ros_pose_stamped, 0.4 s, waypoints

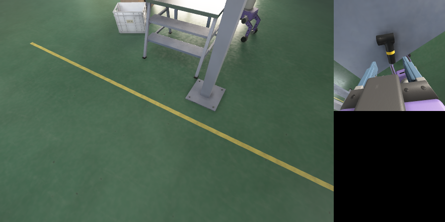R 638 3 807, -1 0 -100, -22 -97 0, 72. Base. Camera -945 2742 1442, 39 -36 -85, -71 -71 -3
pose: {position: {x: 0.6376, y: 0.0031, z: 0.8072}, orientation: {x: 0.994, y: -0.112, z: -0.003, w: 0.000}}
gripper: {position: 0.0723}
base: {forward: 0.0000, left: 0.0000, turn_left: 0.000}

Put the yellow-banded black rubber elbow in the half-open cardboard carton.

pose: {position: {x: 0.6372, y: 0.0032, z: 0.7550}, orientation: {x: 0.994, y: -0.112, z: 0.001, w: -0.001}}
